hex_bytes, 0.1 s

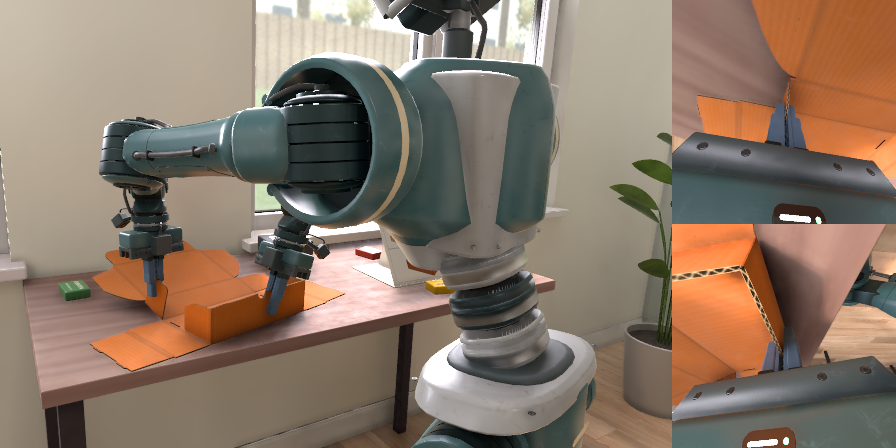R -115 375 975, -25 94 -23, 76 4 -65, 2. L -344 352 988, 4 100 -5, 65 1 76, 2. Base. Camera 410, 1 20 98, 100 -4 0

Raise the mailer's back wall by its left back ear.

800800800800800800FFF7D37FC7F57FB8C97FBF8F800800800
